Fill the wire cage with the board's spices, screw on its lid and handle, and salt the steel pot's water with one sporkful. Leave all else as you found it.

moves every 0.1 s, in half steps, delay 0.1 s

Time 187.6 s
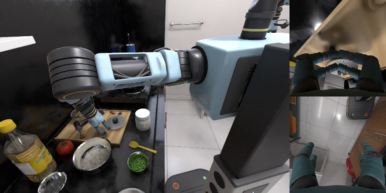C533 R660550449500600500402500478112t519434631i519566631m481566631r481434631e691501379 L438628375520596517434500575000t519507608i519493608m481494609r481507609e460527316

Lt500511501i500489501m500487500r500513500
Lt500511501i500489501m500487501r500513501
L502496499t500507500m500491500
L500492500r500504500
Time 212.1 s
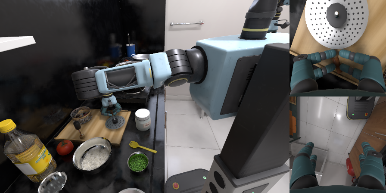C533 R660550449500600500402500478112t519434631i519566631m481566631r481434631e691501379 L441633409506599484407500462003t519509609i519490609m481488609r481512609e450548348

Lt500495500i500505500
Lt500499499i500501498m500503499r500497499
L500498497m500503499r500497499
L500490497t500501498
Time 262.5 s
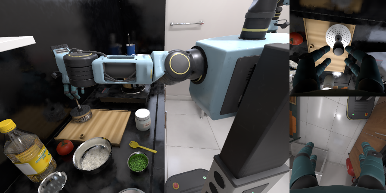C533 R660550449500600500402500478112t519434631i519566631m481566631r481434631e691501379 L401590406500600500492500600035t519526631i519474631m481475631r481526631e450534347

L493498518501366502500
L488498514501366502500
L486498511500366500500
L482498506500366500500e502488533
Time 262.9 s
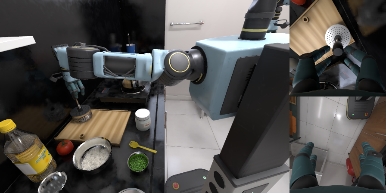C533 R660550449500600500402500478112t519434631i519566631m481566631r481434631e691501379 L399590410500600500420500559035t519526631i519474631m481475631r481526631e450531352

L481498504500366500500e503494530
L480498500500368500500
L481498494500368500500
L483498490498366501500
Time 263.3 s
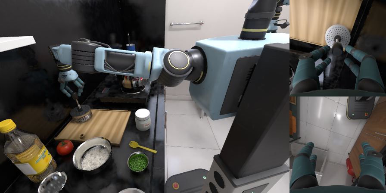C533 R660550449500600500402500478112t519434631i519566631m481566631r481434631e691501379 L396590410501600500402501479035t519526631i519474631m481475631r481526631e451529357

L485498486500366503500
L487498482500366503500
L492498479500366500500
L496498478500366500500e498506487
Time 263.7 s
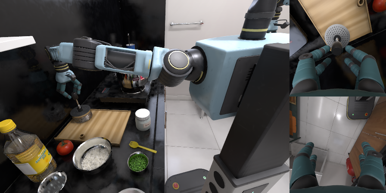C533 R660550449500600500402500478112t519434631i519566631m481566631r481434631e691501379 L392590408500600500452500412035t519526631i519474631m481475631r481526631e451528359

L499498478500378500500
L501498482500396500500
L502498486500426500500
L504498492500460500500
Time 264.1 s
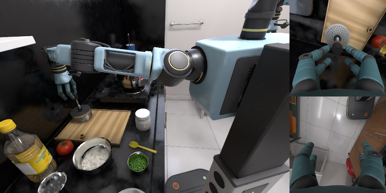C533 R660550449500600500402500478112t519434631i519566631m481566631r481434631e691501379 L392590405500600500523500403035t519526631i519474631m481475631r481526631e451529357

hold
hold
hold
L500498500
L501498502t500495500i500506500m500505500r500494500
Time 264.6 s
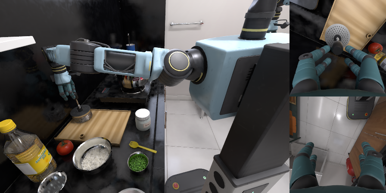C533 R660550449500600500402500478112t519434631i519566631m481566631r481434631e691501379 L392590404500600500534500406035t519526631i519474631m481475631r481526631e451529356

L501498502501500502500t500490500i500511500r500489500
Lm500505500r500493500
Lt500501500i500505500m500506500r500494500
Li500499500m500505500r500497500
